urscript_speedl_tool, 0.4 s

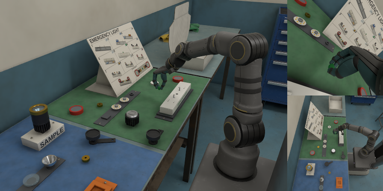R 79 509 1047, -1 100 0, -78 -1 63, 9, tips 13 27 104, 20 49 105, 5 48 105. Base. Camera 1357, 1 47 88, 100 -1 0

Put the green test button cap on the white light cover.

speedl(in_tool([-0.052, -0.118, 0.001, 0.00, 0.00, 0.05]), a=5)
rq_move(255)
set_thumb([0.000, 0.000, 0.000])
set_index([0.000, 0.000, 0.000])
set_middle([0.000, 0.000, 0.000])
set_base([0.000, 0.000, 0.000])
